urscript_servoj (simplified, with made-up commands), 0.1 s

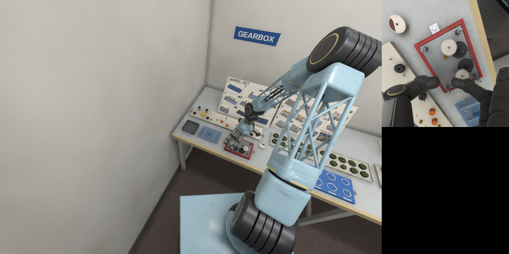R joints 36 47 21 115 -33 25 -112, 603 -181 52, -2 3 -100, -52 85 4, 23, tips 0 -24 158, 30 122 160, 0 22 160, -30 122 159. Torso joints 600. Base. Camera 16 199 930, 63 -3 -78, -5 -100 0
servoj([0.6260, 0.8239, 0.3580, 2.0075, -0.5824, 0.4434, -1.9500])
rq_move(217)
set_thumb([0.000, -0.024, 0.158])
set_index([0.030, 0.122, 0.160])
set_middle([0.000, 0.022, 0.160])
set_ring([-0.030, 0.122, 0.159])
set_torso([0.600])
set_base([0.000, 0.000, 0.0000])

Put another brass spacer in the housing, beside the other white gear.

servoj([0.5400, 0.8635, 0.3621, 1.8944, -0.5290, 0.5094, -1.9373])
rq_move(216)
set_index([0.030, 0.126, 0.156])
set_ring([-0.030, 0.125, 0.156])
set_base([0.000, 0.000, -0.0002])
